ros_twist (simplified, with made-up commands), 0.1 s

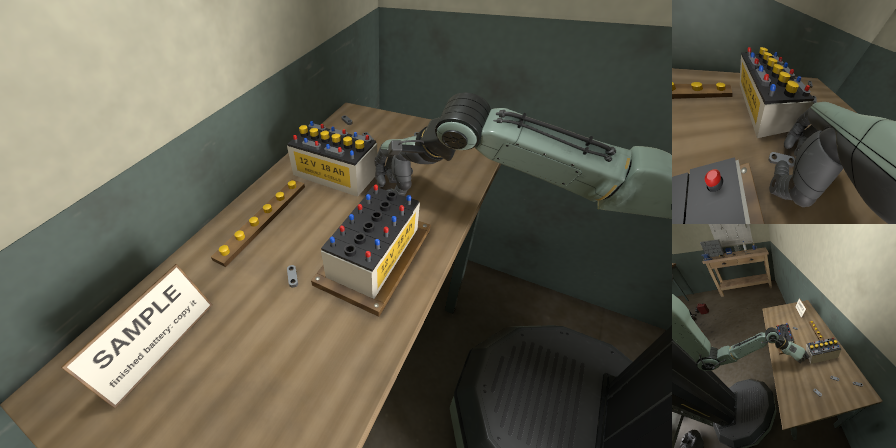R 551 4 12, 20 21 -96, 71 -70 -1, 13, tips 22 34 129, 24 79 130, 8 52 89, -13 48 80. Base. Camera 279 571 539, 42 -58 -70, -85 -52 -9

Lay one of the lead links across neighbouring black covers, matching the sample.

twist: {linear: {x: 0.001, y: -0.004, z: -0.026}, angular: {x: -0.06, y: -0.05, z: 0.00}}
gripper: {position: 0.013}
thumb: {thumb_x: 0.000, thumb_y: 0.000, thumb_z: 0.000}
index: {index_x: 0.000, index_y: 0.000, index_z: 0.000}
middle: {middle_x: 0.000, middle_y: 0.000, middle_z: 0.000}
ring: {ring_x: 0.000, ring_y: 0.000, ring_z: 0.000}
cmd_vel: {linear: {x: 0.000, y: 0.000}, angular: {z: 0.00}}
